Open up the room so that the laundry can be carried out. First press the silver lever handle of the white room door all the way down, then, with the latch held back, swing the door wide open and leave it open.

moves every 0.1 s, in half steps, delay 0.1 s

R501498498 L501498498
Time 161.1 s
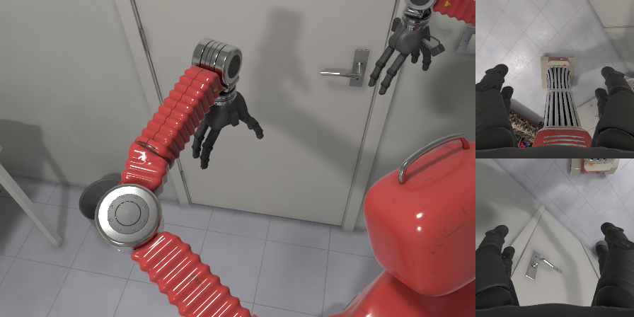C551 R589689461500600500416500446126t518426647i518574647m482574647r482426647e655643414 L481688409500600500584500554126t518574647i518426647m482426647r482574647e448646336

R496504499499500504500t500504500i500496500m500496500r500504500 L502496492
R489518501499498510500t500507500i500493500m500493500r500507500 L505494483
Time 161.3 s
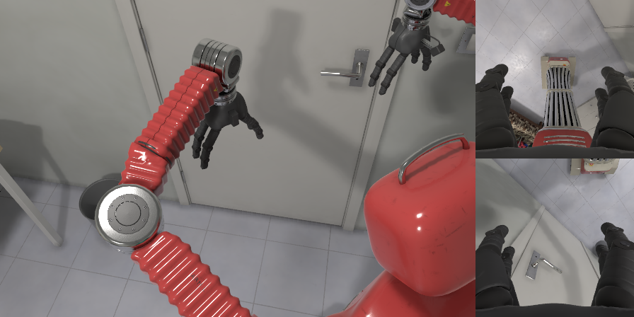C551 R589689461500600500416500446126t518426647i518574647m482574647r482426647e655643414 L481688409500600500584500554126t518574647i518426647m482426647r482574647e448646336

R480538503499496518500t500510500i500490500m500490500r500510500 L510488467500498500500
R467560505498494529500t500510500i500490500m500490500r500510500 L513484448500496500500
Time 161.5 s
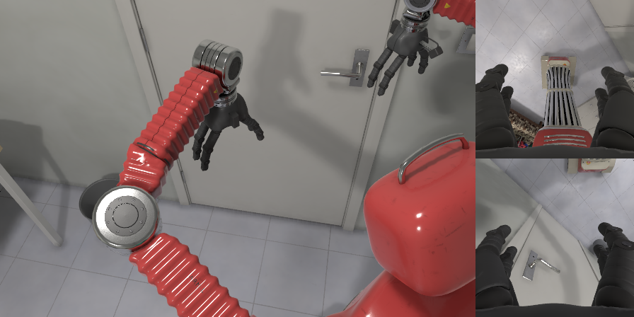C551 R587692462496600499416496446121t518431647i518568647m482568647r482432647e656644415 L482688407500600500584500554126t518574647i518426647m482426647r482574647e447645335

R460572507497494537500t500509500i500489500m500489500r500511500 L518480430500494500500
R456576508497496539500t500507500i500489500m500489500r500511500 L521478416500492500500
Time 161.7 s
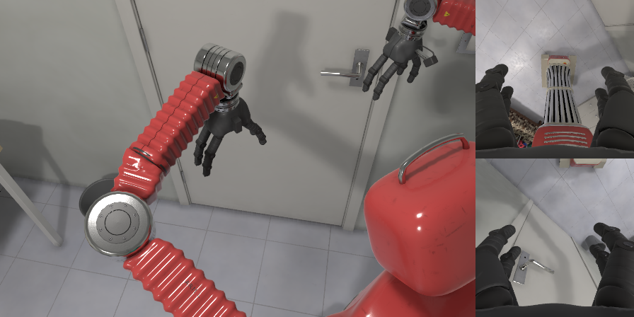C551 R583699463485599498418486444108t518438647i518562647m482562647r482438647e658648415 L483686401500600500583500555126t518574647i518426647m482426647r482574647e445645332

R456576508498496541500t500505500i500489500m500489500r500511500 L523476409500492500500
R458574508498496541500t500505500i500489500m500489500r500511500 L523476409500492500500
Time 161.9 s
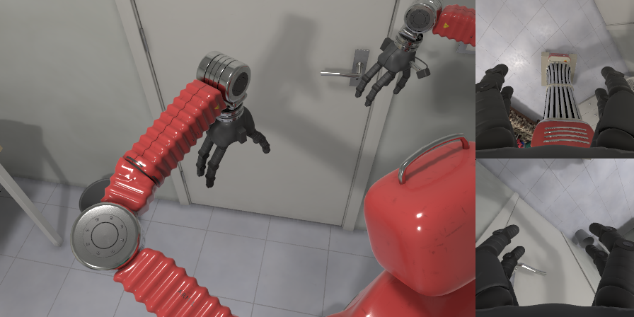C551 R578707463472596497422475443097t518443647i518555647m482555647r482445647e660653416 L485684393500600500582500558126t518574647i518426647m482426647r482574647e441643327

R460572507498498541500t500506500i500489500m500489500r500511500 L523478407498492499500e478482446
R462570510498500541500t500507500i500489500m500489500r500511500e515540498 L525476407498494499500e481480444
